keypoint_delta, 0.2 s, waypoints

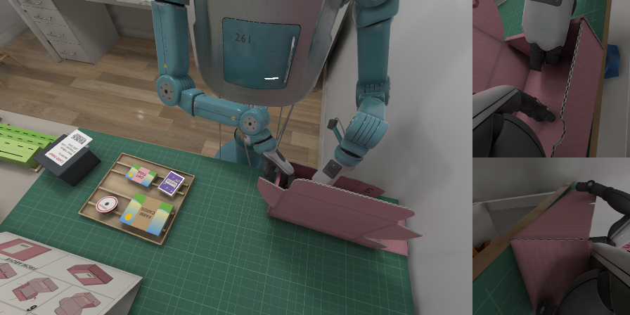R 119 607 246, -21 77 -60, 95 1 -33, 5, tips 16 40 122, 21 59 125, 4 61 123. L 271 596 260, 32 95 6, 73 -28 62, 95, tips 16 8 123, 22 -94 127, 4 -111 125. Base. Camera 630, 1 86 52, 100 -1 0

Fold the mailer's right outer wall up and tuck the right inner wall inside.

R498500499506500496497500500t504519492i499489497m500498499 L500482503507493506502502502t499504501i500495500m501499500 B500500500
